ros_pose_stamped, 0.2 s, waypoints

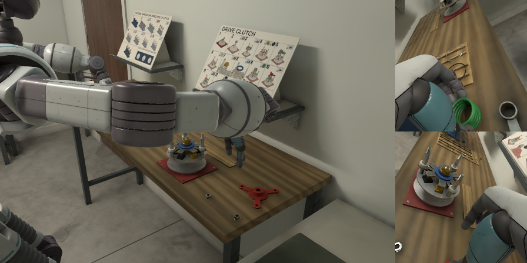R 638 -453 137, 0 -1 -100, 33 94 -1, 42, tips 21 16 153, 21 101 154, 9 55 93. L 572 425 41, 0 0 -100, -26 97 0, 48, tips 21 -23 153, 33 -92 155, 9 -91 155. Base. Camera -63 -1185 702, 54 73 -42, 80 -60 0
right_pose: {position: {x: 0.6380, y: -0.4534, z: 0.1373}, orientation: {x: 0.166, y: 0.986, z: -0.003, w: 0.002}}
right_gripper: {position: 0.0415}
right_thumb: {thumb_x: 0.0213, thumb_y: 0.0157, thumb_z: 0.1531}
right_index: {index_x: 0.0212, index_y: 0.1006, index_z: 0.1544}
right_middle: {middle_x: 0.0087, middle_y: 0.0547, middle_z: 0.0928}
left_pose: {position: {x: 0.5723, y: 0.4248, z: 0.0408}, orientation: {x: 0.130, y: -0.992, z: 0.000, w: 0.000}}
left_gripper: {position: 0.0481}
left_thumb: {thumb_x: 0.0214, thumb_y: -0.0230, thumb_z: 0.1530}
left_index: {index_x: 0.0333, index_y: -0.0917, index_z: 0.1547}
left_middle: {middle_x: 0.0089, middle_y: -0.0913, middle_z: 0.1546}
base: {forward: 0.0000, left: 0.0000, turn_left: 0.000}

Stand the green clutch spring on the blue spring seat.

right_pose: {position: {x: 0.6380, y: -0.4535, z: 0.1373}, orientation: {x: 0.167, y: 0.986, z: -0.004, w: 0.003}}
right_gripper: {position: 0.0417}
right_index: {index_x: 0.0209, index_y: 0.1015, index_z: 0.1549}
right_middle: {middle_x: 0.0087, middle_y: 0.0548, middle_z: 0.0929}
left_pose: {position: {x: 0.5724, y: 0.4247, z: 0.0408}, orientation: {x: 0.130, y: -0.992, z: 0.000, w: 0.000}}
left_gripper: {position: 0.0321}
left_thumb: {thumb_x: 0.0214, thumb_y: -0.0267, thumb_z: 0.1530}
left_index: {index_x: 0.0334, index_y: -0.0893, index_z: 0.1538}
left_middle: {middle_x: 0.0089, middle_y: -0.0887, middle_z: 0.1538}
